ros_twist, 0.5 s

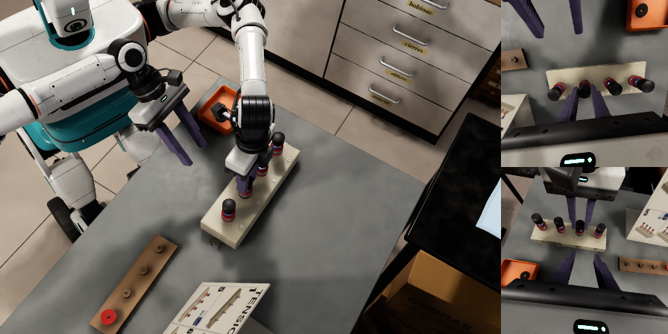R 439 66 157, 54 18 -82, 32 -95 0, 46. L 550 130 108, 0 0 -100, -37 93 0, 29. Base. Camera 957 -275 1135, -36 36 -86, 63 77 6

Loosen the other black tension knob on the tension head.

right_twist: {linear: {x: 0.000, y: 0.000, z: 0.000}, angular: {x: 0.00, y: 0.00, z: 0.00}}
right_gripper: {position: 0.046}
left_twist: {linear: {x: 0.000, y: 0.000, z: 0.000}, angular: {x: 0.00, y: 0.00, z: 2.18}}
left_gripper: {position: 0.019}
cmd_vel: {linear: {x: 0.000, y: 0.000}, angular: {z: 0.000}}
